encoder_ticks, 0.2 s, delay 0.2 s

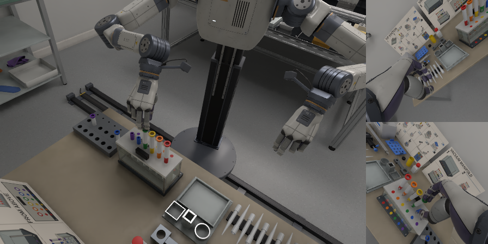R joints 58 34 -60 106 37 -82 50, 593 -108 1029, 3 0 -100, 99 15 3, 27, tips 15 25 124, 24 67 125, 6 68 125, -10 40 66, -21 39 59. L joints 45 70 -46 117 65 -62 22, 518 300 1043, 0 0 -100, -94 35 -1, 16, tips 15 -31 124, 24 -62 125, 7 -63 125, -10 -40 66, -21 -39 59. Torso joints 781. Camera 1085 157 1593, -68 -20 -71, -37 92 9
2710,2434,1367,3250,2465,1111,2621,27,15,25,124,24,67,125,6,68,125,-10,40,66,-21,39,59,2560,2850,1527,3377,2785,1342,2304,16,15,-31,124,24,-62,125,7,-63,125,-10,-40,66,-21,-39,59,781

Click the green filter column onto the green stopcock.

2719,2431,1371,3251,2479,1092,2617,29,15,25,124,24,70,126,7,69,125,-10,40,66,-21,39,59,2561,2850,1528,3378,2786,1341,2304,16,15,-31,124,24,-62,125,7,-62,125,-10,-40,66,-21,-39,59,781
